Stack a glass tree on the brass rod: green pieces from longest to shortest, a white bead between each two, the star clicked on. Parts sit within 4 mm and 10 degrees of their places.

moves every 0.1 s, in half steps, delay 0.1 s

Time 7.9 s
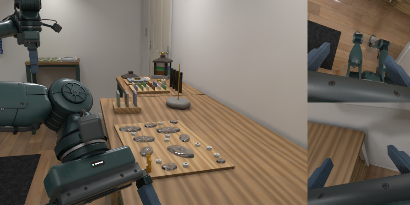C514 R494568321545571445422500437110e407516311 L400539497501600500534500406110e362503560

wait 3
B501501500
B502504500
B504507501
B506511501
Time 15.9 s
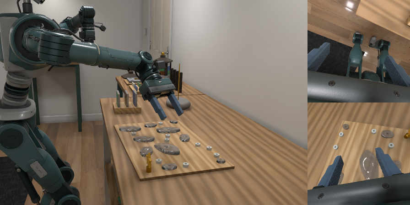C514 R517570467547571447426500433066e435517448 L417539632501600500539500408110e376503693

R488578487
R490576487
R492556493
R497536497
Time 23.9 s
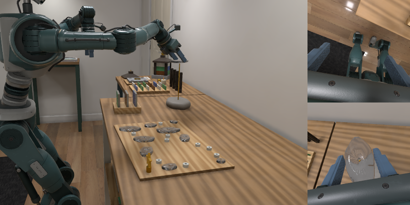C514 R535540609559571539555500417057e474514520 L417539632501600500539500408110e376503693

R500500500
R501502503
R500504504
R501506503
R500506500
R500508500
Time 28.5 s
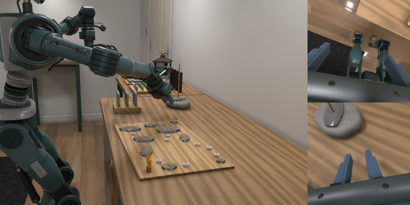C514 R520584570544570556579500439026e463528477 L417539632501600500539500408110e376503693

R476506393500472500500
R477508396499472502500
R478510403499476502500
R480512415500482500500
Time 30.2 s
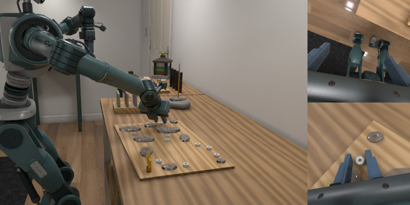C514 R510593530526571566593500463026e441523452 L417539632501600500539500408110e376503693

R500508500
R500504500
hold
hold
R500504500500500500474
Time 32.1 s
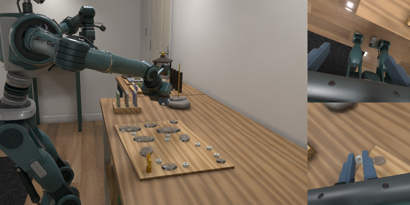C514 R514576542533571562588499453015e445521455 L417539632501600500539500408110e376503693

R527434579502522501500e550484548
R527432579500520500500
R525436579500520500500
R523436578500522500500
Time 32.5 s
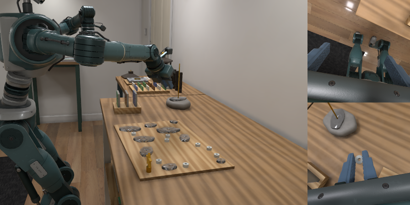C514 R520561559542571557580500441015e456518465 L417539632501600500539500408110e376503693

R523434578500522500500
R524434581500520500500
R527440579500520500500
R527448584500520500500
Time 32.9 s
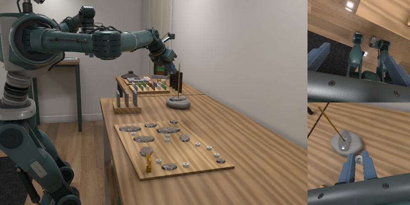C514 R525547576550571550570500429015e466515481 L417539632501600500539500408110e376503693

R527458588501518498500
R527474590501516498500e522476601
R527488588500514500500
R522500575500510500500
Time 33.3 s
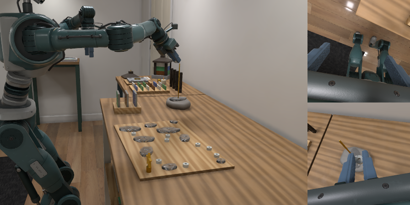C514 R530538595557571542560500420015e473510502 L417539632501600500539500408110e376503693

R516508558501506498500
R511512537501504498500
R507512524
R504508512
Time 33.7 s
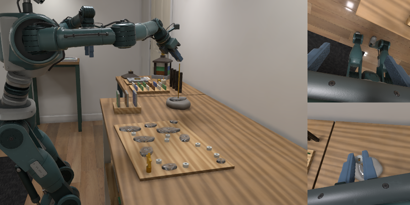C514 R534539608559571539555500417015e474509517 L417539632501600500539500408110e376503693

hold
hold
R502504501
R503506503
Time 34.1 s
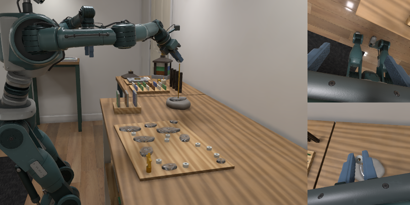C514 R535540610559571539555500417015e474510519 L417539632501600500539500408110e376503693

R503508503
R502510501
R500516500
R500524500
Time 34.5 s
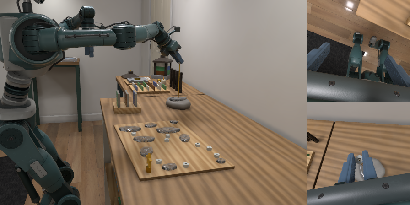C514 R535542610559571539555500417015e474510520 L417539632501600500539500408110e376503693

R500540500
R500560500
R500576500
R498582499
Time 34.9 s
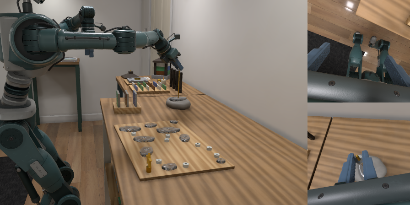C514 R535552610559571539555500417015e474514519 L417539632501600500539500408110e376503693

R498584499
R500584500
R500584500
R498580499e495532507
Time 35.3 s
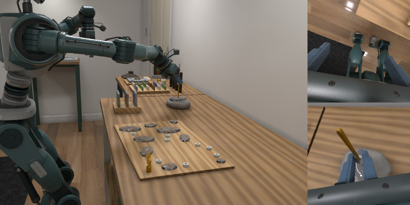C514 R535570610559571539555500416015e473523520 L417539632501600500539500408110e376503693

R498570499
R500554500
R500538500
R500522500
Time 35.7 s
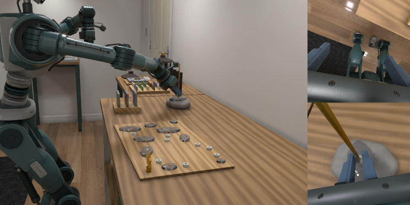C514 R535585610559571539555500416015e472531522 L417539632501600500539500408110e376503693

hold
hold
R501502498499500502511
hold
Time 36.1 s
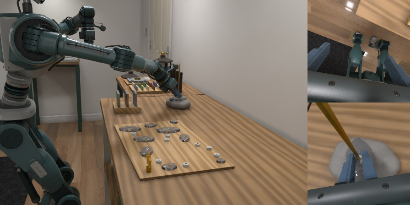C514 R535586610559570539555500417016e472531522 L417539632501600500539500408110e376503693

hold
hold
R497500503
R494492500
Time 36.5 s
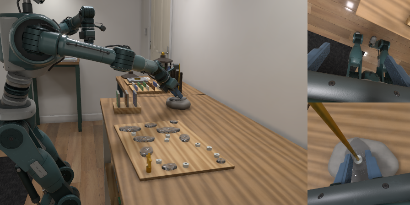C514 R536586610559571539555500416026e472531522 L417539632501600500539500408110e376503693

R487482490500500500540
R475474471
R462478450500502500500
R465486421500508500500
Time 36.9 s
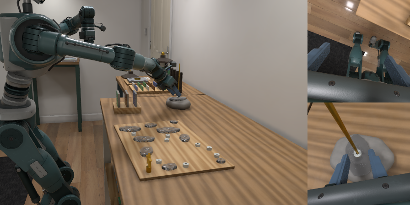C514 R531582606559571539555500416042e472530517 L417539632501600500539500408110e376503693

R473496399500512500500
R484504388500514500500e485490402
R488508383500514500500
R488508383500514500500
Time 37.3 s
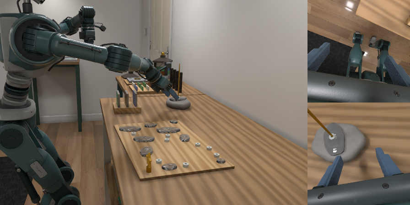C514 R526581584563570534547500412066e471528498 L417539632501600500539500408110e376503693

R489508382499514502500
R488508383499514502500
R488508383500514500500
R488508385500516500500e453482423
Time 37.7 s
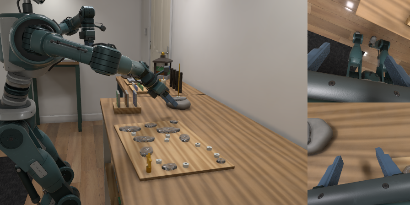C514 R523583559565571527538500408066e463527478 L417539632501600500539500408110e376503693

R489506386500516500500
R489506386500514500500
R488508385500514500500
R488512394499512502500
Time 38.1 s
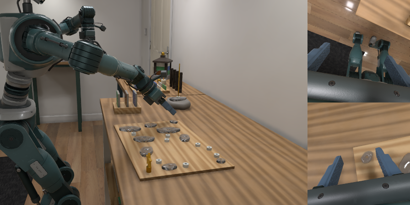C514 R521584534568570520528500404066e452524462 L417539632501600500539500408110e376503693

R490514406499510502500
R491520419
R494522433498504499500
R496520451
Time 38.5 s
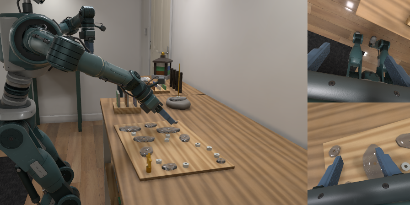C514 R518588515569571516522500402066e440521451 L417539632501600500539500408110e376503693

R497514471500500500500
R497506486
R500502496
hold
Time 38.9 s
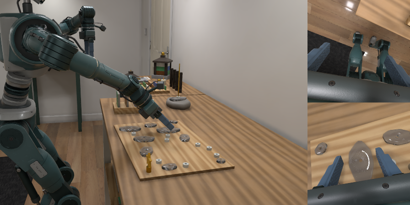C514 R518590509569571515522500402066e436520449 L417539632501600500539500408110e376503693

hold
R502508501500500500496
R503514499
R503518499
R502516501
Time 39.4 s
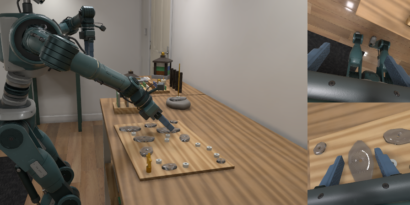C514 R518592510569571515522500402062e437520449 L417539632501600500539500408110e376503693

R499512502
R500508500
hold
hold
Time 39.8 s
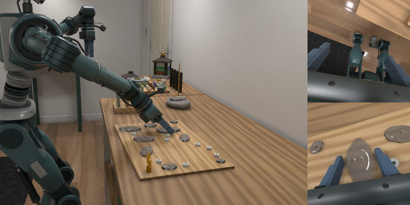C514 R518594510569571515522500402062e438521450 L417539632501600500539500408110e376503693

R500504500500500500478
hold
hold
hold
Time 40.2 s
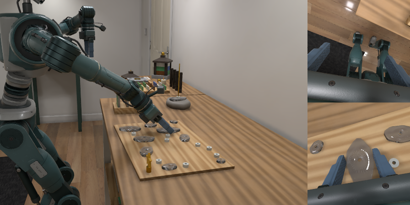C514 R518594510569570515522500402053e438521450 L417539632501600500539500408110e376503693

hold
hold
R500492500
R500480500
R503456510
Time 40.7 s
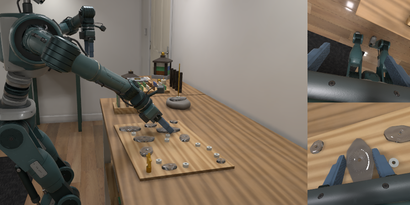C514 R518593510569571515522500402053e438521450 L417539632501600500539500408110e376503693

R506440524500498500500
R510436549500494500500
R514440574500490500500
R515442588500490500500e546500531
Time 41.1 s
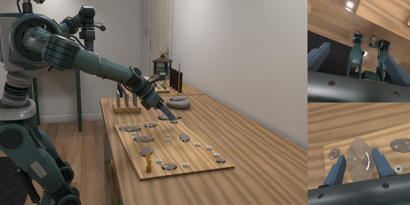C514 R520582517568571517524500403053e438520450 L417539632501600500539500408110e376503693

R516442590500490500500e553496540
R516440590501488498500
R516442590500488500500
R516444590500490500500
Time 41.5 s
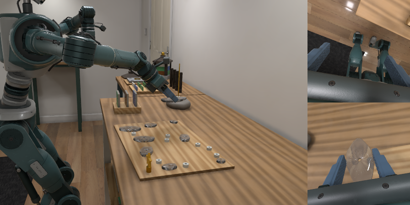C514 R523569536567571523532500405053e448519458 L417539632501600500539500408110e376503693

R516442595500490500500
R516442590501488498500
R516442590501488498500
R516444590500490500500
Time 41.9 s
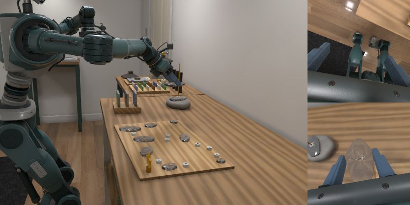C514 R526557556565571528540500408053e459518470 L417539632501600500539500408110e376503693

R515444592500490500500e541476570
R515444592501488498500e535474574
R514446594501488498500e530472576
R515452597500490500500e527478584
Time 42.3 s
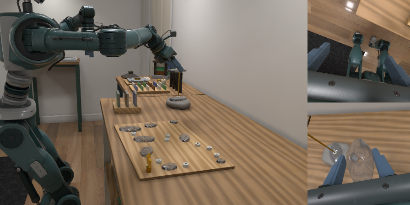C514 R530545576562571533547500412053e468514485 L417539632501600500539500408110e376503693

R517460599500490500500e523484589
R517474599501492498500e517488588
R516490595501492498500
R512502578
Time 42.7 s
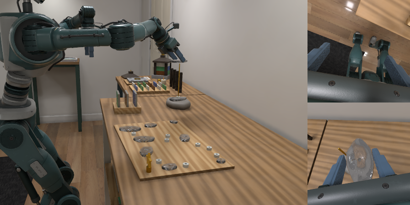C514 R533538597560571537553500415053e473510504 L417539632501600500539500408110e376503693

R511508560
R508512540501498498500
R505512526
R502506512
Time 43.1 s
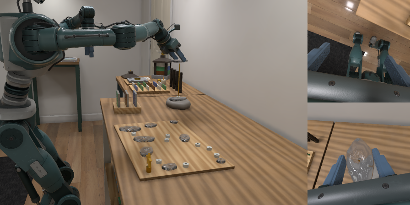C514 R535540609559571539555499417053e474510518 L417539632501600500539500408110e376503693

hold
hold
R502502501
R503506503
R501508503499500502500
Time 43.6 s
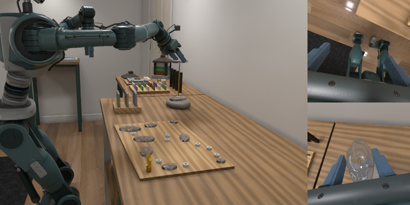C514 R535540610559570539555500417053e474511520 L417539632501600500539500408110e376503693

R499510502
R498514499
R498522499
R500538500
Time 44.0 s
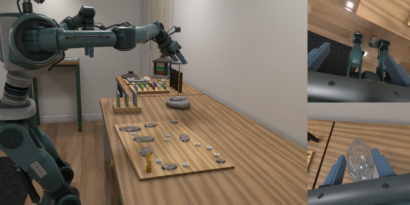C514 R535542610559571539555500417053e474512520 L417539632501600500539500408110e376503693

R500556500
R500570500
R501578498
R498580499
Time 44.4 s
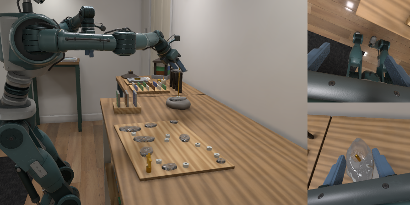C514 R535554610559571539555500417053e474517520 L417539632501600500539500408110e376503693

R498582499
R500580500
R500578500
R500566500e494526504
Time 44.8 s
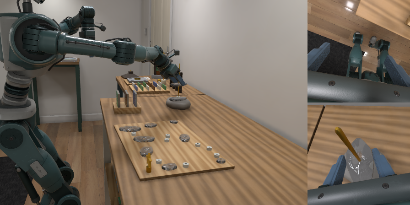C514 R536571610559571539555500417053e473526520 L417539632501600500539500408110e376503693

R498552499e496518505
R498534499
R500518500
R500508500
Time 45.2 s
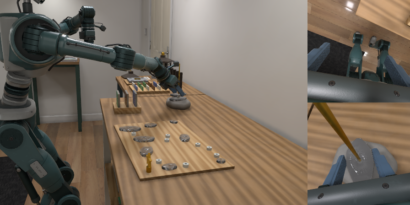C514 R535583610559571539555500417053e472530522 L417539632501600500539500408110e376503693

hold
hold
R498502499500500500510
R499498497500500500509
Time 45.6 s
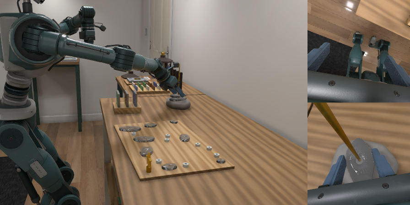C514 R536583610559571539555500417053e472531522 L417539632501600500539500408110e376503693

R495492496
R490480492
R475476477
R463478457500498500464
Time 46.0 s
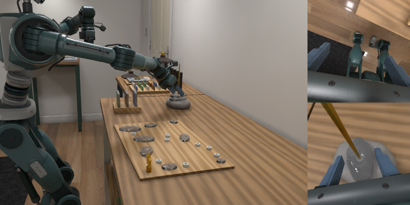C514 R534581609559571539555500417062e472530520 L417539632501600500539500408110e376503693

R465486430500496500500
R475496406501494503500
R484504395501492503500
R487508392500492500500e476488393
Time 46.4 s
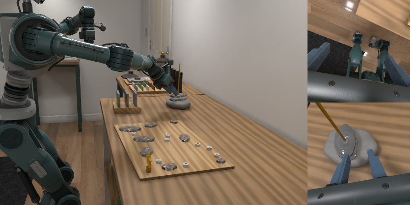C514 R527579593558571541558500418031e472528503 L417539632501600500539500408110e376503693

R487510392500492500500e468486397
R489508392500492500500e461486403
R491508393499492502500e456486409
R489510392499492502500e452480414
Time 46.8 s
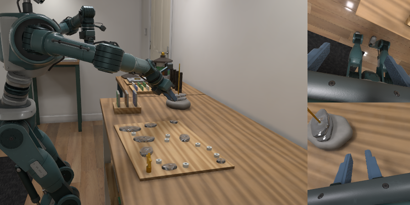C514 R524581567555571545563500422026e463525476 L417539632501600500539500408110e376503693

R489508392500492500500
R489508392500492500500
R490508390500492500500
R490508395500492500500
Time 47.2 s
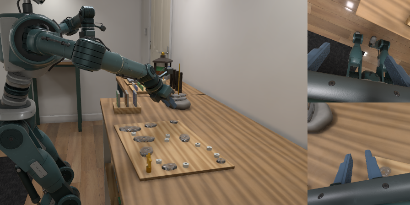C514 R522582546552571548567500426026e454522463 L417539632501600500539500408110e376503693

R490508395500492500500
R491508393500492500500
R490508390500492500500
R489510392498492499500
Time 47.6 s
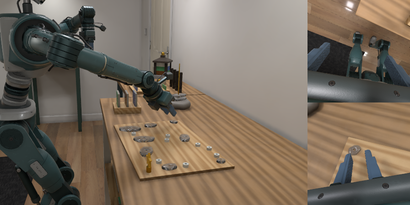C514 R520584523550570551571500430026e440519451 L417539632501600500539500408110e376503693

R491512404498494499500
R492516417500494500500
R494520429
R494522439
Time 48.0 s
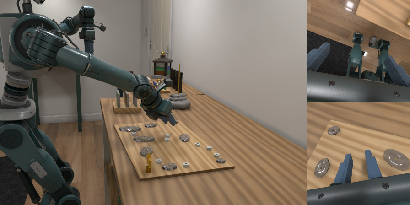C514 R518587503548570553574500433026e431517445 L417539632501600500539500408110e376503693

R494518455
R496514473
R499508487
hold
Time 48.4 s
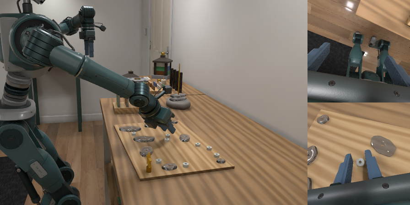C514 R517590495547570553574500433026e428516444 L417539632501600500539500408110e376503693

hold
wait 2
R497506503
R497512503
R497518501499500502500
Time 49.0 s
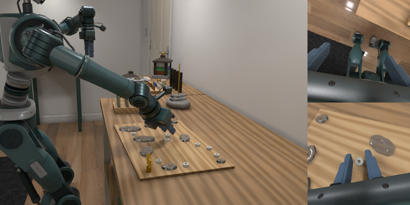C514 R517591495547570553574500433026e428516444 L417539632501600500539500408110e376503693

R500518500
R500514500
R500508500
hold
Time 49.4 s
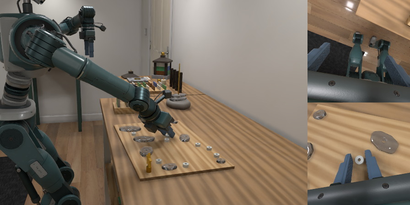C514 R517594495547571553575500433026e430517445 L417539632501600500539500408110e376503693

hold
R500502500500500500474
hold
hold
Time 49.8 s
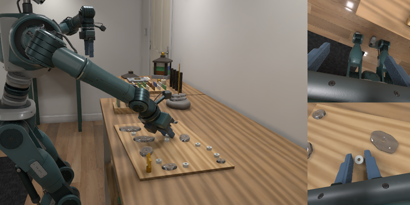C514 R517594495547571553574500433019e430517445 L417539632501600500539500408110e376503693

hold
hold
hold
R498492499
R499478502
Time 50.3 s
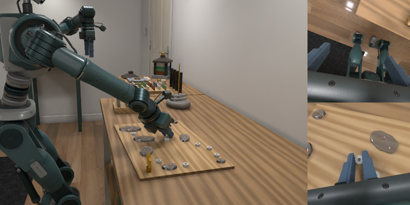C514 R517594495547571553574500433015e430517445 L417539632501600500539500408110e376503693

R504456512
R504442527
R510440551500504500500
R513446576500506500500
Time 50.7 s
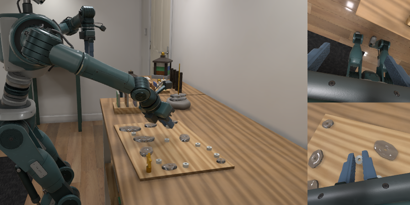C514 R517585499547571552574500433015e428516444 L417539632501600500539500408110e376503693

R515450592500506500500
R515448597500506500500
R515448597501508498500
R516450595501508498500e553502530
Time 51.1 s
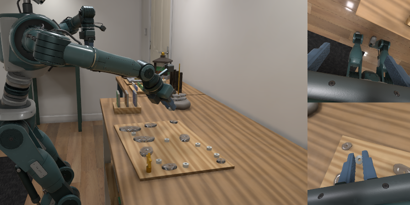C514 R520574518550571550571500430015e433517447 L417539632501600500539500408110e376503693

R516450595502508501500e560498539
R518450595502508501500e560496543
R516452595500508500500
R515450597500506500500
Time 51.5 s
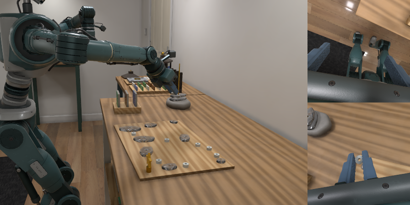C514 R524563539553571547567500426015e445517454 L417539632501600500539500408110e376503693

R514450594500506500500
R514450596500508500500
R515448597500508500500
R516450595500506500500
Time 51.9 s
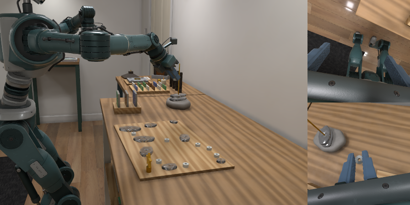C514 R527552559555571544563500422015e458516468 L417539632501600500539500408110e376503693

R516450595501506498500e547478583
R515454597501508498500e542474590
R517458599500508500500e536472598
R516468601500506500500
